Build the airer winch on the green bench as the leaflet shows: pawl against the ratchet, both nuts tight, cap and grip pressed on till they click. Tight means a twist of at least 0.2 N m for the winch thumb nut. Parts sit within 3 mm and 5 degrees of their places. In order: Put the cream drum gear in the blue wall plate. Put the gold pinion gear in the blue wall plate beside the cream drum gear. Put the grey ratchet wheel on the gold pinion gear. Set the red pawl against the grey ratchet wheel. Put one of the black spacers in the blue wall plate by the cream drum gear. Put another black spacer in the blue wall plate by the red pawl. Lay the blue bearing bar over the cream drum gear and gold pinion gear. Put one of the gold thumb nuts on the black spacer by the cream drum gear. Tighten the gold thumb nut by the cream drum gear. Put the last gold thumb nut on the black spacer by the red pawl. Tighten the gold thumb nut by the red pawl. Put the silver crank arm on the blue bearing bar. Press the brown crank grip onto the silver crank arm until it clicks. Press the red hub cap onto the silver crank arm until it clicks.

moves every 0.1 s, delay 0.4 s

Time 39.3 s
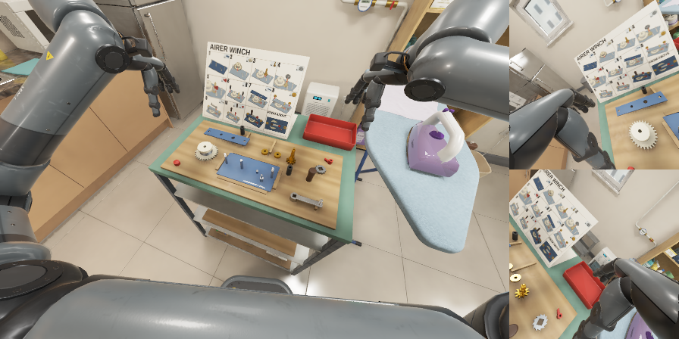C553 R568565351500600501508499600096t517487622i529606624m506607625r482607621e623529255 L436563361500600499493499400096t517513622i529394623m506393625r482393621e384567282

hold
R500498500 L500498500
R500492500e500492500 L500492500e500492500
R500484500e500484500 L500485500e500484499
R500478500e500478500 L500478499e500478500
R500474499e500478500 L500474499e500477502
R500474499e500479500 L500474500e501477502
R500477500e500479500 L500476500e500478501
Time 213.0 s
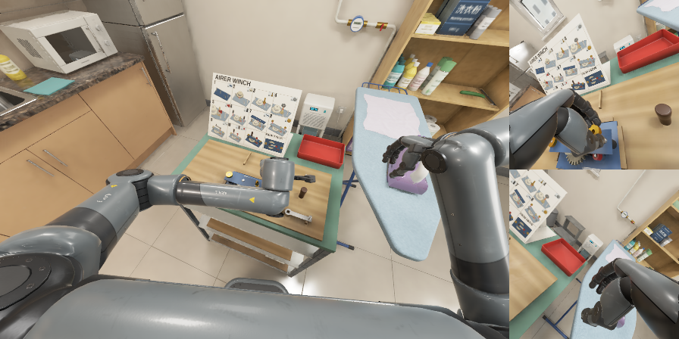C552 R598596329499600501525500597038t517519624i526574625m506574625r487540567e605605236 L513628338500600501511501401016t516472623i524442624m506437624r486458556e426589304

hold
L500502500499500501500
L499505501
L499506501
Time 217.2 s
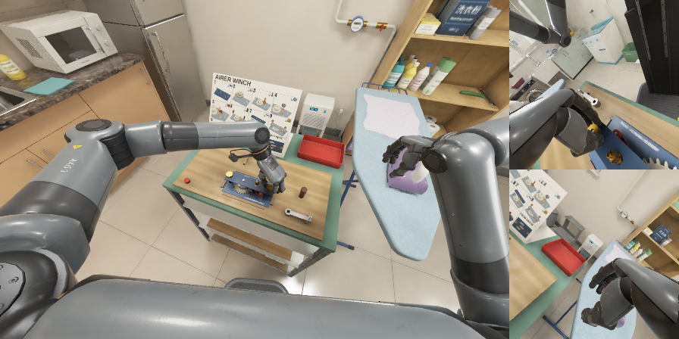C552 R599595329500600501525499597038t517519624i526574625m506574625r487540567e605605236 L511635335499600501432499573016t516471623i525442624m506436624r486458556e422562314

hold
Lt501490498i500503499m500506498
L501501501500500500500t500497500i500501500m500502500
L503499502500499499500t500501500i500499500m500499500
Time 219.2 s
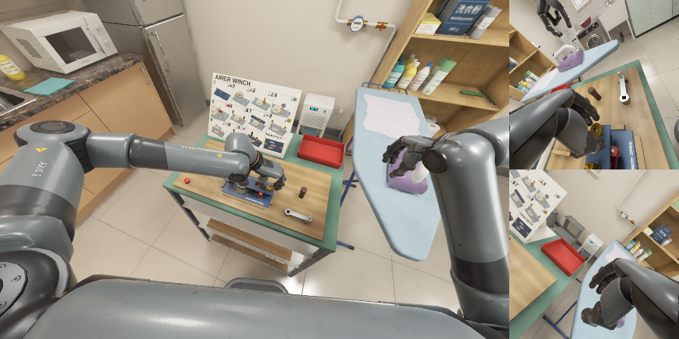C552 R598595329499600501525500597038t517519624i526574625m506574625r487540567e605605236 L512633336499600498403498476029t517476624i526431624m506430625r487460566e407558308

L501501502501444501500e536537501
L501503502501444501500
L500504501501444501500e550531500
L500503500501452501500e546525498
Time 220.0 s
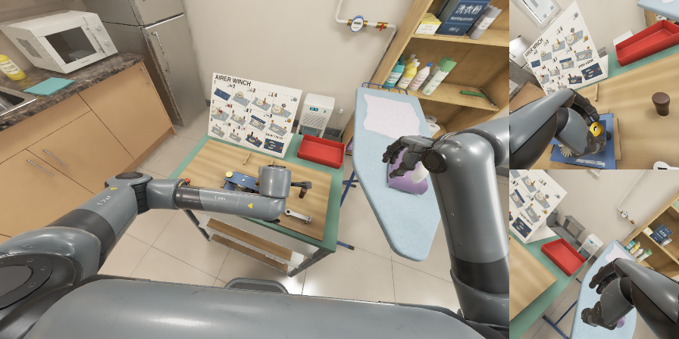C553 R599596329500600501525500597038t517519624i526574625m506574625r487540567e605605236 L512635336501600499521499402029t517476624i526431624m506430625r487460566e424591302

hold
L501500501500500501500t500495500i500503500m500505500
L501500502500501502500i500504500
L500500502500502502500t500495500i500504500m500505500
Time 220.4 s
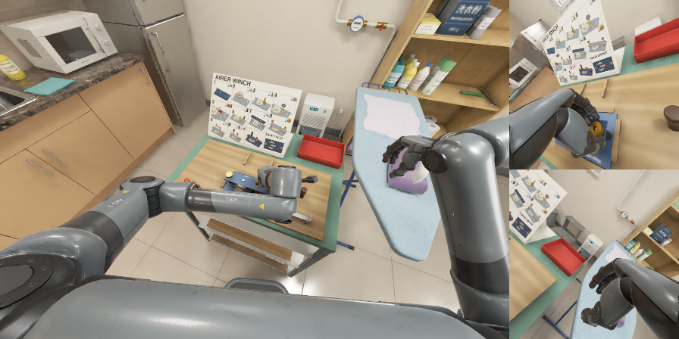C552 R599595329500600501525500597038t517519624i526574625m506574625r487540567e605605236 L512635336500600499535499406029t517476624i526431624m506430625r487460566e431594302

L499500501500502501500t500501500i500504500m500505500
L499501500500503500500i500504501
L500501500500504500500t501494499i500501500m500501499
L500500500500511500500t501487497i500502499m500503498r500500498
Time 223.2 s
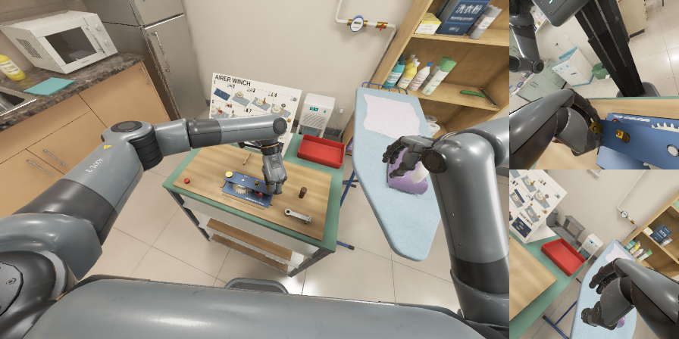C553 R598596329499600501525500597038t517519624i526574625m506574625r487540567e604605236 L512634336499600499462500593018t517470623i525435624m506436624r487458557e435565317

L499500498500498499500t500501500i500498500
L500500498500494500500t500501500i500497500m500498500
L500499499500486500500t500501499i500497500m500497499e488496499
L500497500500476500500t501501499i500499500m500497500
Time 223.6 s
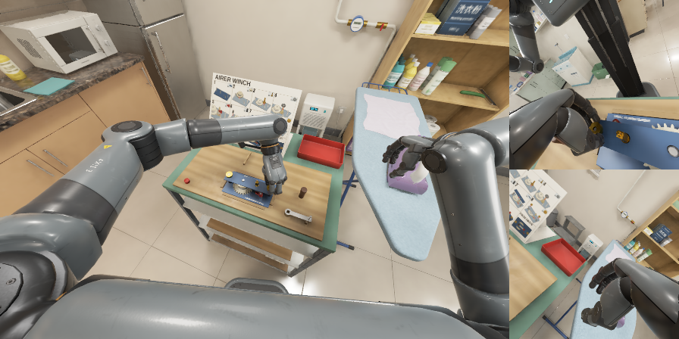C552 R598596329499600501525500597038t517519624i526574625m506574625r487540567e605605236 L512634336499600499462500593020t517472624i525435624m506435625r486458557e435565317

L500496499500462500500m500498500
L500497499500451499500e458491489
L499498499500450499500r500500501
L500499500501454500500t500501500i500499500r500501505
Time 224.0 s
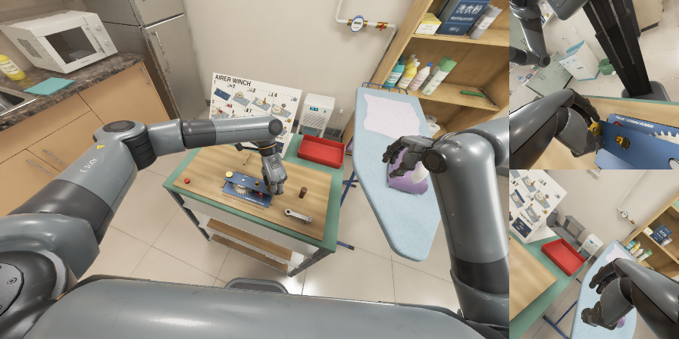C553 R598596329499600501525500597038t517519624i526574625m506574625r487540567e605605236 L512634336499600499449500586025t516474623i525432624m506433624r487458557e432564316

L501500499501457500500m500499500r500502506
L502499499500461499500i500498500r500501505e479499489
L502499498500462499500r500500504
L501500498500460499500r500500503
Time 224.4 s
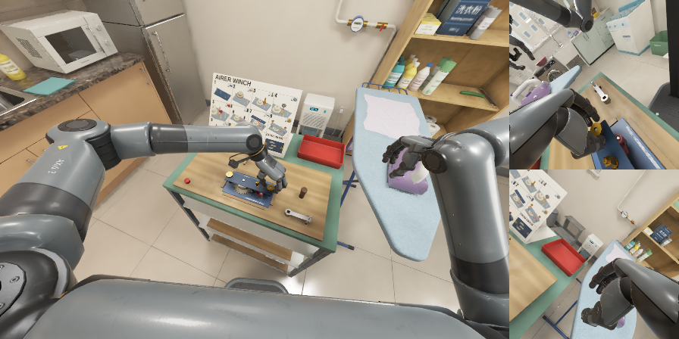C552 R599595329499600501525500597038t517519624i526574625m506574625r487540567e605605236 L512633336498600499406499534026t517475623i525433624m506431624r487458558e417560312

L501500499501457499500
L501499501501453500500
L501499502501448500500r500500501
L501500502502445501500
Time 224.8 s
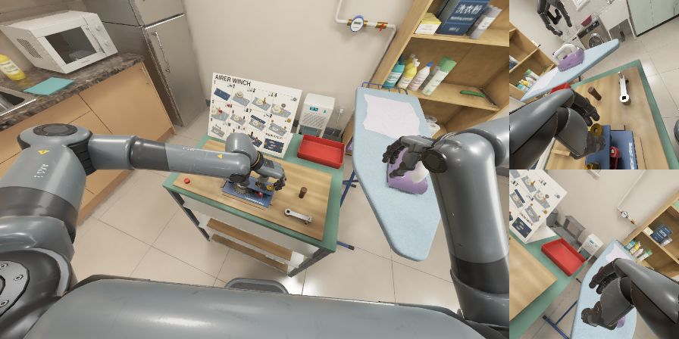C553 R598596329499600501525500597038t517519624i526574625m506574625r487540567e605605236 L512633335498600498403498475028t517475623i526431624m506431624r487460565e407560308

L501502502502444501500e537536501
L501503502501444501500
L500504501501444501500
L500503500501453502500e546526497
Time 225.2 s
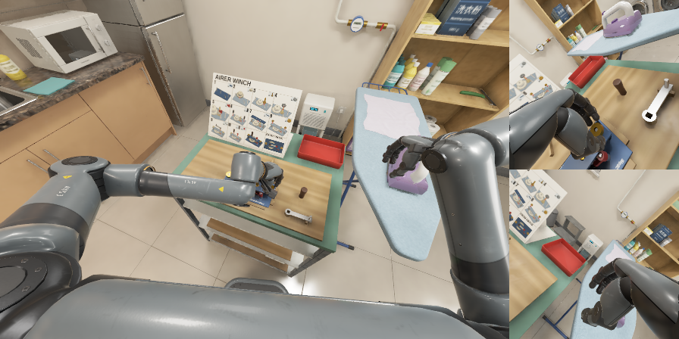C552 R599595329499600501525500597038t517519624i526574625m506574625r487540567e605605236 L512634336500600498444498417028t517475623i526430624m506431624r487460566e408576302

L500501500500474502500
L500500500
hold
hold
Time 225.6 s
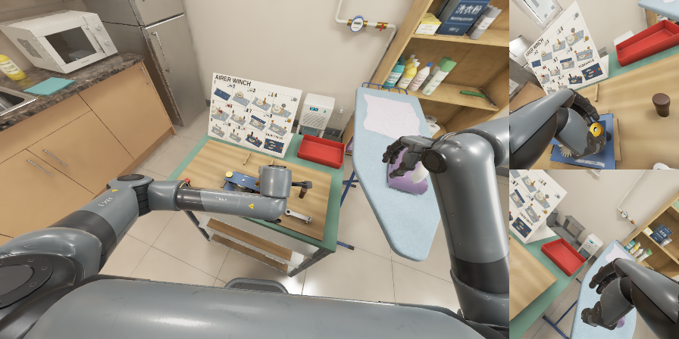C553 R599596329500600501525500597038t517519624i526574625m506574625r487540567e605605236 L512635336501600499521499402028t517475623i526430624m506431624r487460567e425592302

L500500501501501501500t500498500i500503500m500504500
L500500501t500497500
L500500501500502501500i500503500m500504500
Lt500497500i500503500m500505500
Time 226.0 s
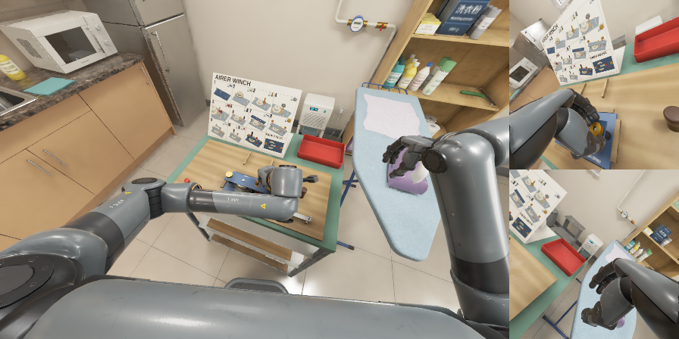C553 R599595329499600501525500597038t517519624i526574625m506574625r487540567e605605236 L512635336500600499535499406028t517475623i526430624m506431624r487460567e432595301

L499500500500503500500t500502500i500503500
L499500500500505500500i500504500m500499500
L500500500500511500500t499500500i500499500m500501499
L500500500500519500500t500494500i500501500m500503499r500500499
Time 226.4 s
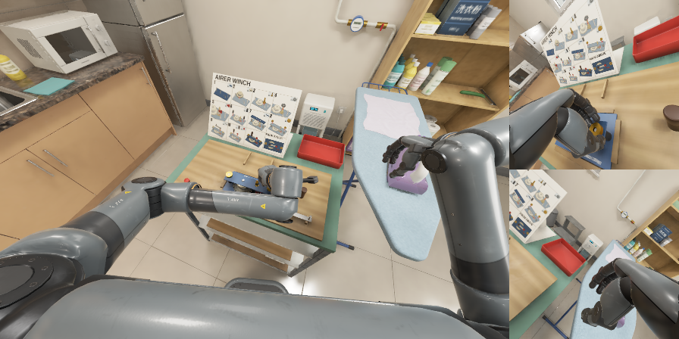C552 R598595329499600501525500597038t517519624i526574625m506574625r487540567e605605236 L512635336498600499533500406023t517474623i525434624m506435624r487460567e432594302

L500500499499532500500t500491498i500502499m500505498r500500497e470481504
L500500499499544500500t500493499i500502500m500504499
L499500499499550500500t500493498i500502499r500500497
L499500499499551499500t500491498i500503499m500505498r500500497e463468499
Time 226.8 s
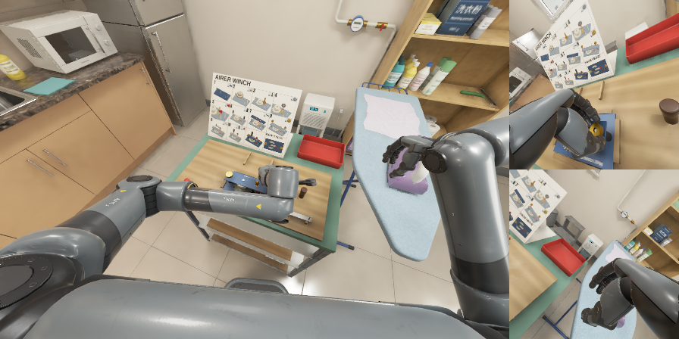C553 R599596329499600501525500597038t517519624i526574625m506574625r487540567e605605236 L512635336498600500525500403023t517475623i525436624m506435624r487460567e429593302

L499500499499551499500t500490498i500504499m500506498r500500497
L499500499499550499500t500489498i500505499m500507498r500500497
L499500499499547499500t500488497m500508497r500500497
L498500499498544499500t500487497i500506499
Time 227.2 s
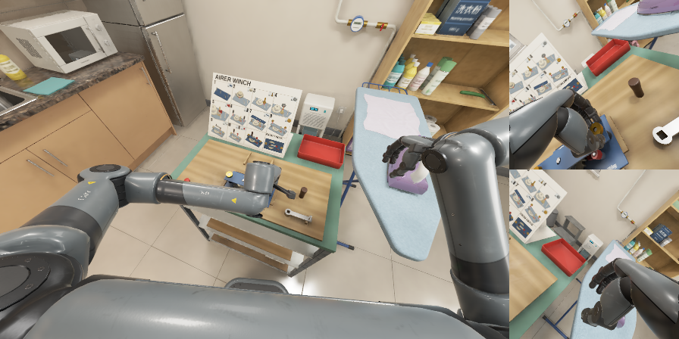C552 R599595329499600501525500597038t517519624i526574625m506574625r487540567e605605236 L512635336497600499458498409020t517473623i525436624m506436624r487460563e415584303

L498501500498541500500t500487496i500506498r500499498
L498501501499539500500r500499498
L498501501499537500500
L498501501499540501500
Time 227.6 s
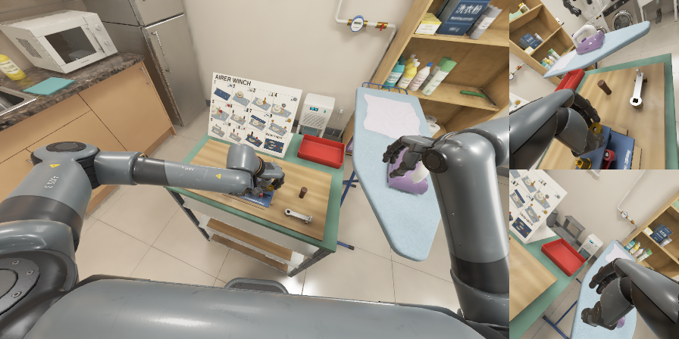C553 R599595329499600501525500597038t517519624i526574625m506574625r487540567e605605236 L512635336497600500412498453019t517472623i525436624m506436625r487460560e406568305

L498501501499544501500t500488497m500509497r500499499
L499501501498547500500
L499501501498549500500
L499500500498536500500
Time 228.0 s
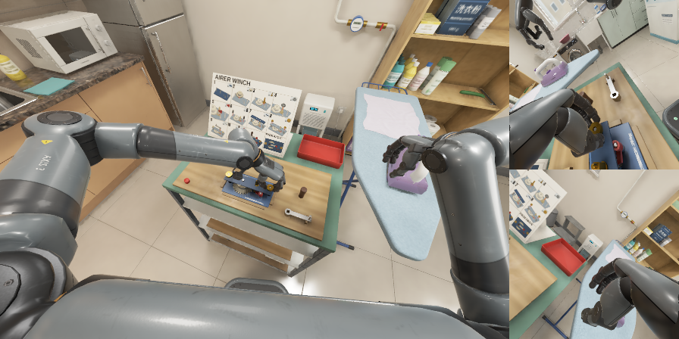C552 R598595329499600501525499597038t517519624i526574625m506574625r487540567e605605236 L512635336498600500401498517019t517471623i525436624m506436624r487459557e412555311

L499500500499517501500
hold
hold
L499500499t500492498i500504499m500506498
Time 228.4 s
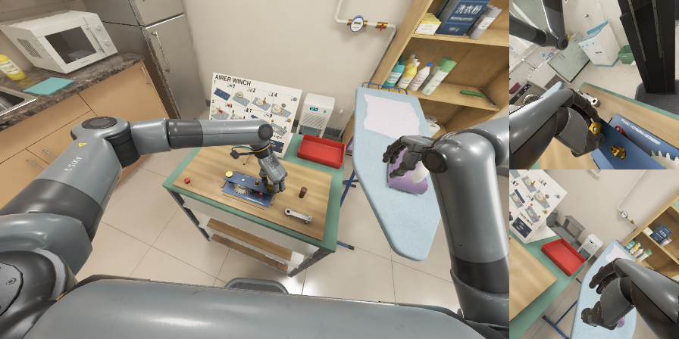C552 R598595329499600501525500597038t517519624i526574625m506574625r487540567e605605236 L512634336499600500434499575019t517471623i525436624m506436624r486458556e424561315

L499500499499499499500t500498500i500501500m500502500
L499500499499498499500t500501500i500499500m500499500
L499499499500495500500t500501500i500498500m500499500
L499498499500487500500t501501500i500497500m500498500e488494498
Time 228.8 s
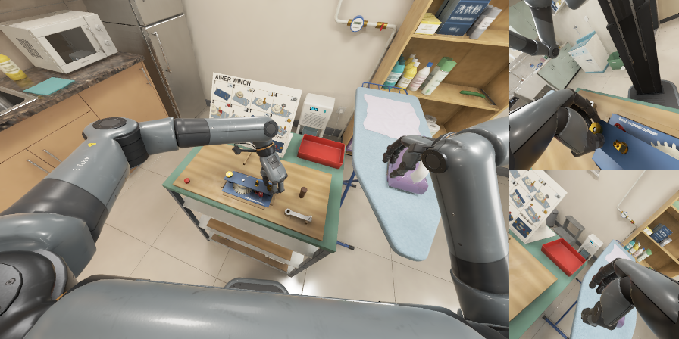C552 R599595329499600501525500597038t517519624i526574625m506574625r487540567e605605236 L512634336499600500440499580019t517471623i525436624m506436625r486458556e428562316

L500498499500477500500t501502500i500497500m500498500
L500497500501465500500i500499500m500498499
L500497500501456500500t500501500r500500501
L500497499500456500500i500499500m500498500r500501504e473480491
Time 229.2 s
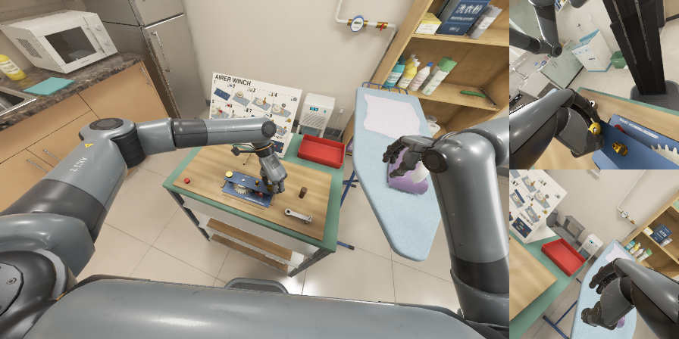C553 R599595329499600501525500597038t517519624i526574625m506574625r487540567e605605236 L512634335499600499435500576023t516474623i525435624m506434625r486458556e427562315

L500498499500460499500
L501499499500463499500r500501503e482496491
L502500498500464499500r500501503
L502500498500464500500t500501500r500501504
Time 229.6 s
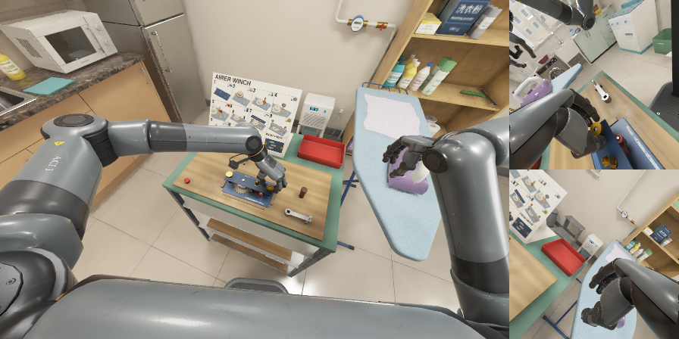C553 R599595329499600501525500597038t517519624i526574625m506574625r487540567e605605236 L512633336498600499405498531026t517475623i525433624m506432624r487458557e416558312

L501499499501461500500i500499501r500501505
L501499500501456500500r500500504
L502499501501451500500i500499500
L502500502502449500500
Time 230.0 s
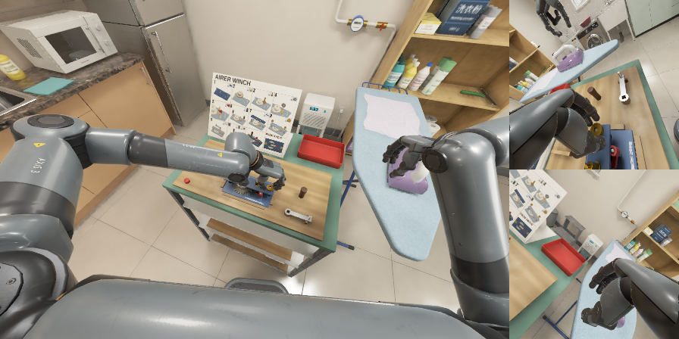C553 R598595329499600501525500597038t517519624i526574625m506574625r487540567e605605236 L512633336498600498403498477027t517475623i525432624m506431625r487459562e408556309

L501501501502449500500
L500502501501449501500e536532502
L500503501501450501500
L500504501501449501500e547528500
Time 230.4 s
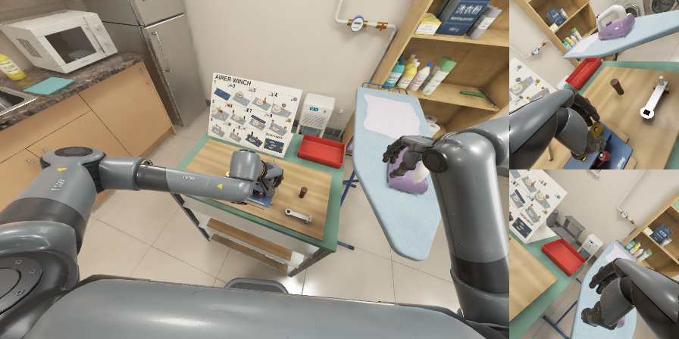C552 R599595329499600501525500597038t517519624i526574625m506574625r487540567e605605236 L512633336499600498438498421029t517476623i526431625m506431625r487460566e408571304

L500503501500460502500e539521499
L500501500500481502500
hold
hold
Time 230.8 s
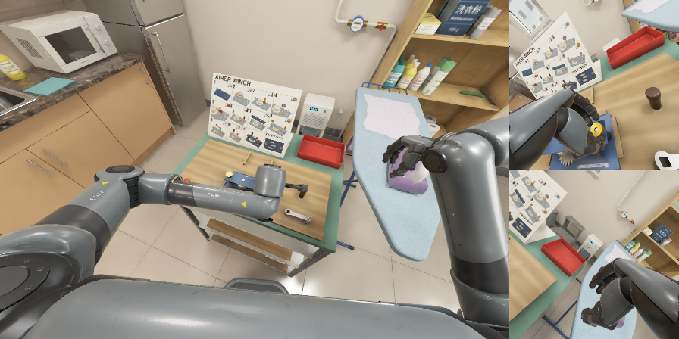C552 R599595329500600501525500597038t517519624i526574625m506574625r487540567e605605236 L512635336501600499508499400029t517476623i526430624m506431625r487460566e421586304

hold
L501500501t500495500i500504500m500505500
L502500502500501501500
Li500504500m500505500
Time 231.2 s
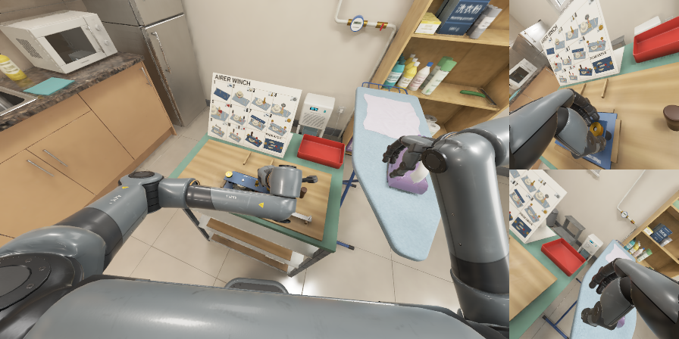C553 R598595329499600501525500597038t517519624i526574625m506574625r487540567e605605236 L512635336499600499534499406029t517476623i526430624m506431625r487460566e431591304

L500500500500502501500t500501500i500504500m500504500
L499500500500503500500i500504501m500501500
L499500500500505500500t500496499i500500499m500502499
L500500499500511500500t501489498i500502499m500504498r500500498
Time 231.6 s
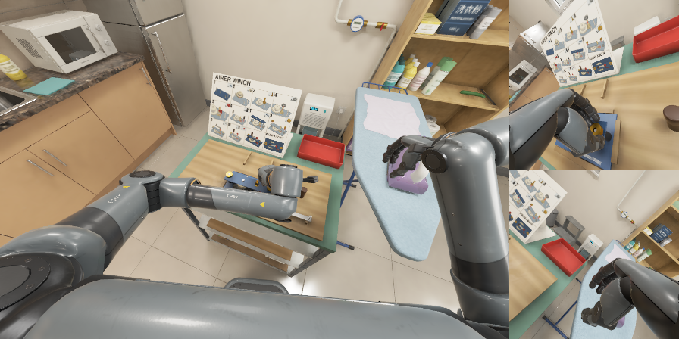C552 R598595329499600501525500597038t517519624i526574625m506574625r487540567e605605236 L512635336498600499533500406023t517474624i525434624m506435625r487460566e431591304

L500500499500519500500t501484496i500504498m500506497r500500497
L500499500499534500500t500489497i500503499m500505498
L500499500499548499500i500504499m500506498r500500497e458471501
L500499500499555499500t500488497i500505499m500507498r500500497
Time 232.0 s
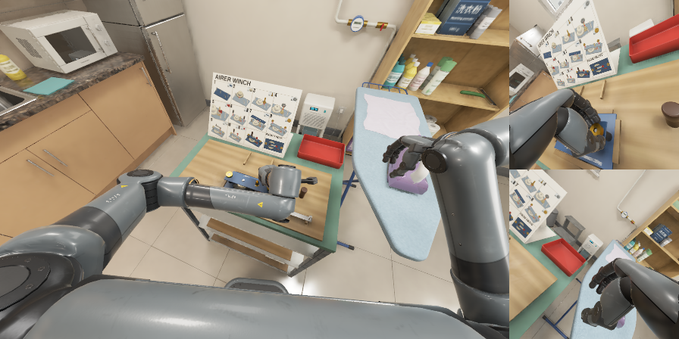C553 R599595329499600501525500597038t517519624i526574625m506574625r487540567e605605236 L512635336498600499527500404021t517474624i525436624m506436625r487460566e430591304

L499499499499556499500t501486497
L499500499499556499500t501485496i500506498m500508497r500500497e471461500
L499500499499555499500
L499500500499548499500r500499497
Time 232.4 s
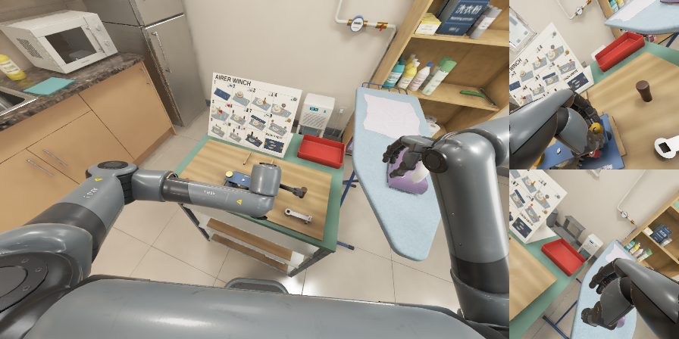C552 R599595329499600501525500597038t517519624i526574625m506574625r487540567e605605236 L512635336497600499472498404019t517472623i525436624m506436625r487460562e418583305

L499500500498540499500
L499500500498536500500
L499500501499534500500t500486496r500499499
L499500501499534500500e515498508
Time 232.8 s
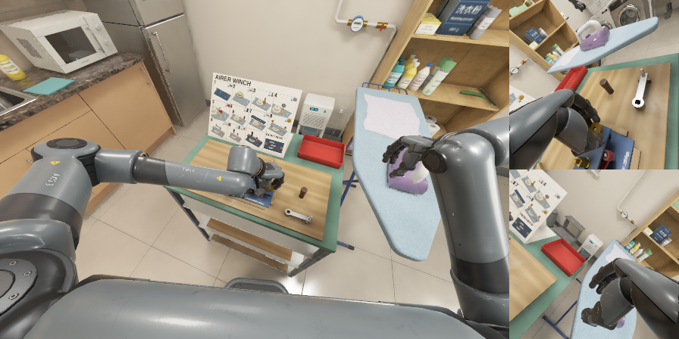C553 R599595329499600501525500597038t517519624i526574625m506574625r487540567e605605236 L512635336497600500411497455018t517471623i525436624m506436625r487459559e407567306

L499500501499535500500e513521504
L499500501499541500500
L499500501498549500500
L499500501498555500500
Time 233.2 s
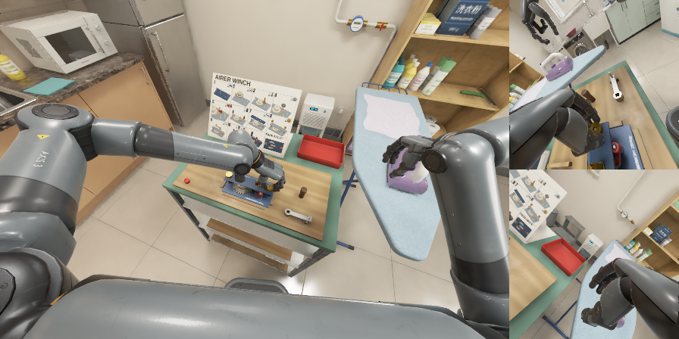C552 R598595329499600501525500597038t517519624i526574625m506574625r487540567e605605236 L512635336498600500400498507018t517471623i525436624m506437625r487458557e412552311

L500500501498555500500e550508511
L500499500499539501500
L500499500499517501500
hold
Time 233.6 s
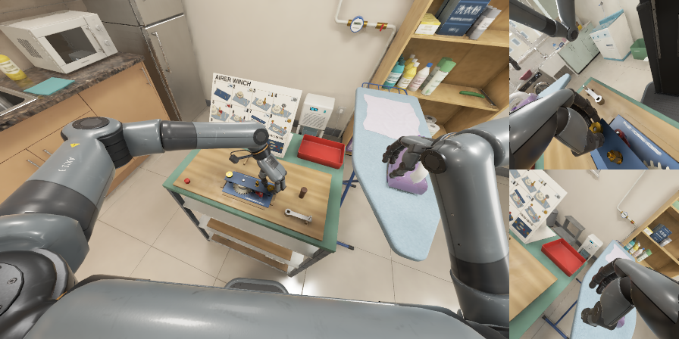C552 R599596329500600501525499597038t517519624i526574625m506574625r487540567e605605236 L512635336499600500425499566018t517471623i525436624m506436625r487458557e421561314

Lt500487497r500499499
Lt500492498i500504499m500506497
L499500499500500500500t500496499i500502500m500503499
L499500498500500499500t500500499i500499500m500499500r500501501
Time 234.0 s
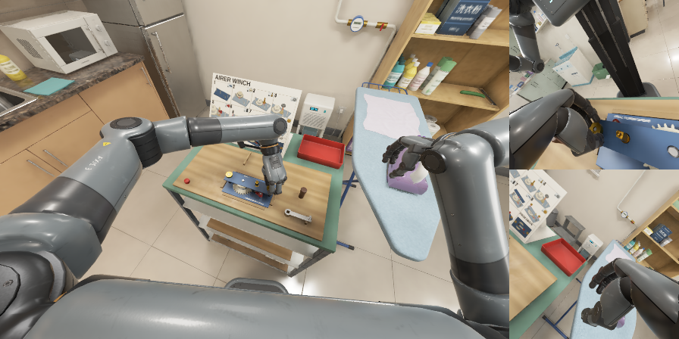C553 R598596329499600501525500597038t517519624i526574625m506574625r487540567e604605236 L512635336499600499462501593018t517471623i525436624m506436625r487458557e435563317

L499500498500499499500t500501500i500499500
L499500499500497499500t500501500i500498500m500498500
L500499499500490500500t500501500i500497500m500498500
L500497499500481500500t501502500m500497500
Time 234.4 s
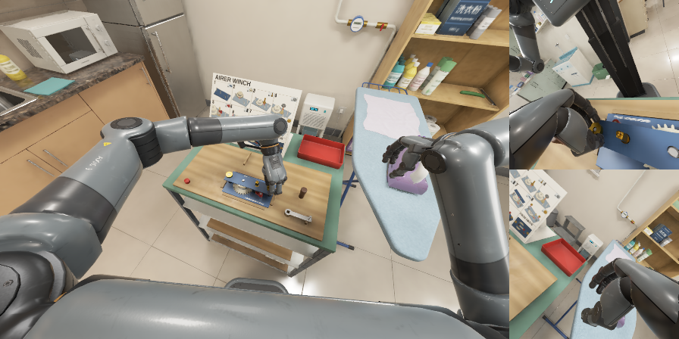C553 R598596329499600501525500597038t517519624i526574625m506574625r487540567e605605236 L512635336499600499462501593020t517472623i525436624m506436625r486457556e435563317

L500497500500467500500i500499500e468492494
L499497500501454500500
L499497499501450500500m500498500r500500501
L500498499500452500500i500499500r500501505
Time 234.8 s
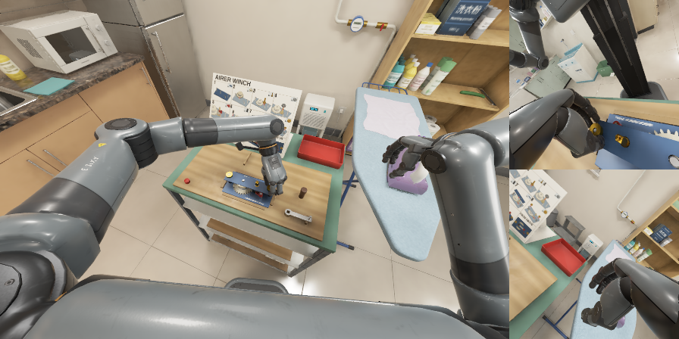C553 R599596329499600501525500597038t517519624i526574625m506574625r487540567e605605236 L512635335499600499456501590024t516474623i525434624m506434625r487458557e433563317

L501500499500456499500r500501505e475480491
L502500499500460499500t499500500i500498500r500501506e479487491
L502499499500462499500r500501505e481506489
L501500498500462500500
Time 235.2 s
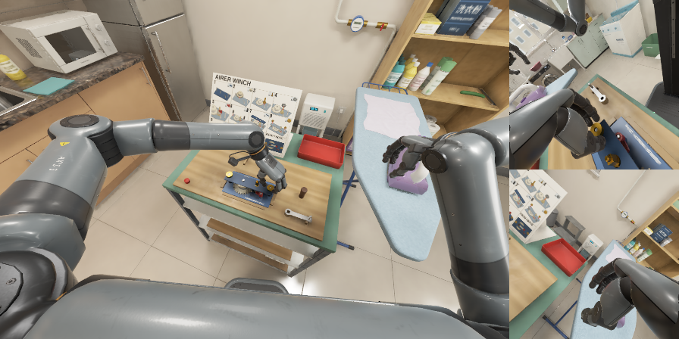C553 R599595329499600501525500597038t517519624i526574625m506574625r487540567e605605236 L512633336498600499409499541027t517476623i525433624m506431625r487458558e418559313

L501500499501459500500r500500502
L501500500501455500500r500500501
L501499501501451499500
L501499502501447500500e517540495
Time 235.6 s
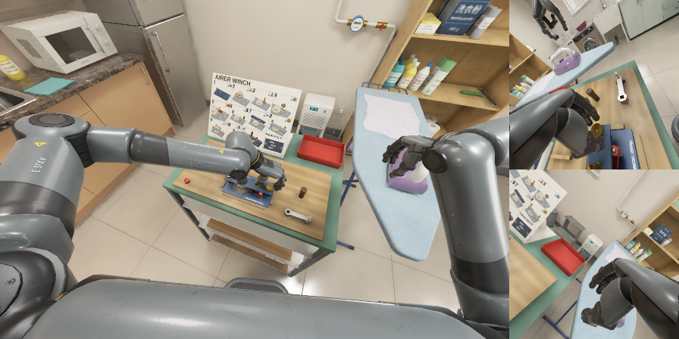C553 R598595329499600501525500597038t517519624i526574625m506574625r487540567e605605236 L512633336499600498402498482029t517476623i526431624m506430625r487460565e409555309

L501501502501445501500
L501503502501444501500e541535503
L501503502501444501500
L500503501501446502500e551531499
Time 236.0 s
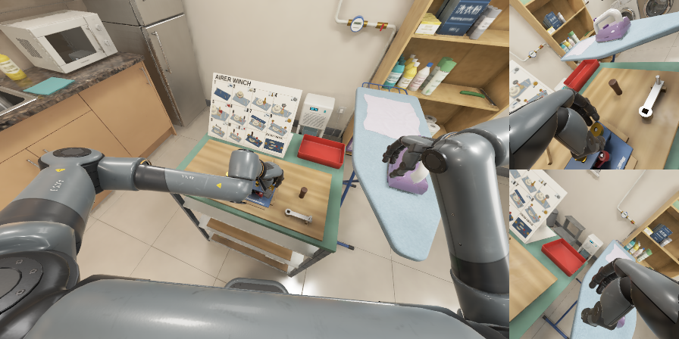C552 R599595329499600501525500597038t517519624i526574625m506574625r487540567e605605236 L512633335499600498428498430029t516476623i526431624m506430625r487460566e407572304

L500502500501463502500
L500501499501484502500
hold
hold
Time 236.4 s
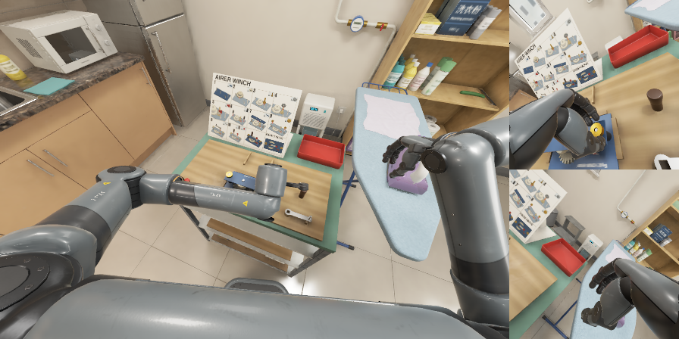C553 R599595329500600501525500597038t517519624i526574625m506574625r487540567e605605236 L512635336501600498512498401029t516476623i526431624m506430625r487460566e422587304

L499500501500501501500t500499500m500502499
L500500502500501502500t500495500i500503500m500506499
L501500502500501501500m500505500
L501500500500502500500t500501500m500504500
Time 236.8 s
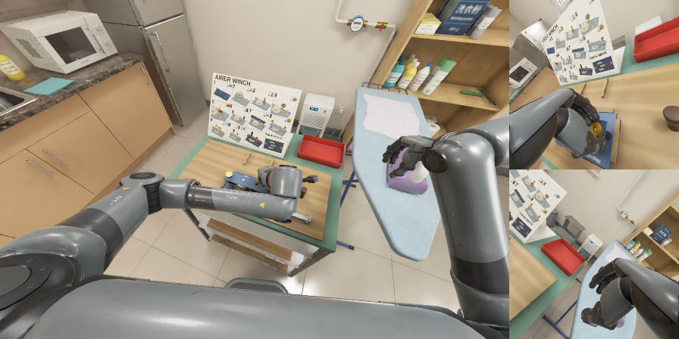C552 R599595329499600501525500597038t517519624i526574625m506574625r487540567e605605236 L512635336500600499535499406029t516476623i526431624m506430625r487460566e431592303

L499500500500503500500i500503500m500504500
L499501500500505500500m500499500
L500500500500511500500i500503501m500499500
L500500500500520500500i500503500e482487504
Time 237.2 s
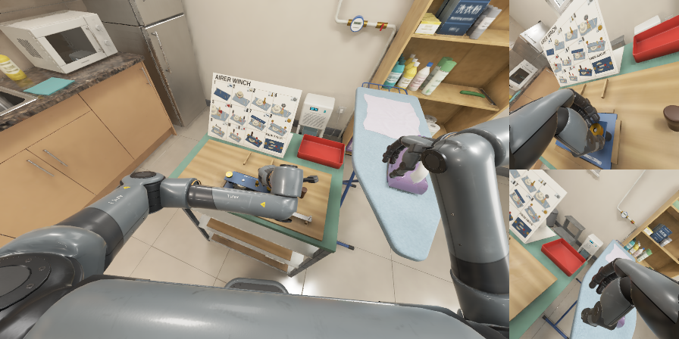C552 R598595329499600501525500597038t517519624i526574625m506574625r487540567e605605236 L512635336498600499534500406024t516474624i525433624m506434624r487460566e432592304

L500500499499535500500t501496500i500499500m500503500
L500500499499548500500t501489498i500502499m500506498r500500498
L499500499499554499500t501484496i500505498m500508497r500500497e457468498
L499499499499556499500t501485496m500507497
